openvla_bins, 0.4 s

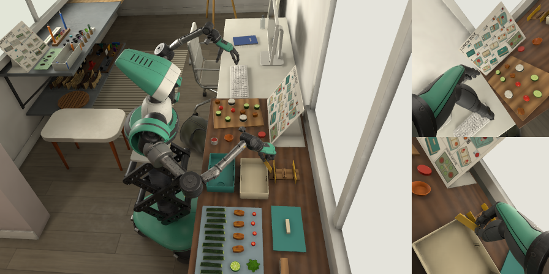R 297 111 1669, 8 73 68, 92 -32 23, 0, tips 15 39 124, 23 52 126, 7 52 126, -10 42 56, -22 42 51. L 123 -443 1966, 7 71 70, -96 -14 24, 96, tips 15 12 123, 21 -106 124, 4 -106 125, -13 -107 122, -28 -104 102. Base. Camera 2214, -7 -72 -69

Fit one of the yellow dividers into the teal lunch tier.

82 124 134 124 88 90 0 128 128 128 128 128 128 128 128 128 128 128 128 128 128 128 128 128 128 128 128 128 255 128 128 128 128 128 128 128 128 128 128 128 128 128 128 128 128 128 128
